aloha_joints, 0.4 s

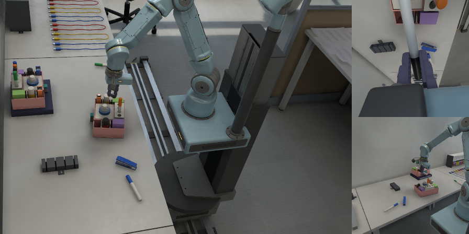R joints 36 24 50 115 -30 50 99, 501 46 236, 11 13 -99, -99 1 -10, 14. Torso joints 477. Base. Camera 774 1285 1313, -32 -67 -67, -94 28 16
[0.631, 0.412, 0.867, 2.009, -0.525, 0.871, 1.727, 0.20, 0.477, 0.000, 0.000, 0.000]

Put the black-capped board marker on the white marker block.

[1.054, 0.454, 1.012, 2.117, 0.098, 0.813, 1.100, 0.00, 0.476, 0.000, 0.000, 0.000]
